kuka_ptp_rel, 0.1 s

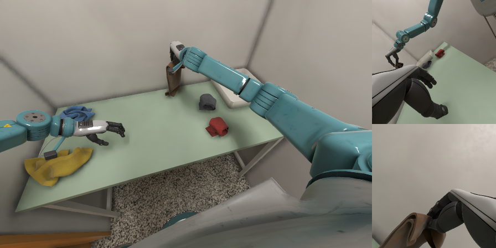R joints 68 29 -55 74 6 -42 54, 757 -216 1036, 62 0 -78, 78 1 62, 2, tips 10 34 125, 22 49 125, 4 53 127. L joints 94 41 -116 80 -25 39 90, 517 138 888, 3 -25 -97, -8 96 -26, 58, tips 15 -10 125, 21 -84 126, 4 -83 125. Torso joints 308. Base. Head -22 52. Camera 138 -28 1356, 57 -23 -79, -38 -93 0

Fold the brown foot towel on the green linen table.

R: PTP_REL {A1 -0.26, A2 0.97, A3 -0.20, A4 2.11, A5 1.55, A6 -1.98, A7 -0.32}
R: GRIP(0.0)
L: PTP_REL {A1 -0.05, A2 0.01, A3 0.03, A4 -0.05, A5 0.02, A6 0.04, A7 -0.06}
L: GRIP(58.5)
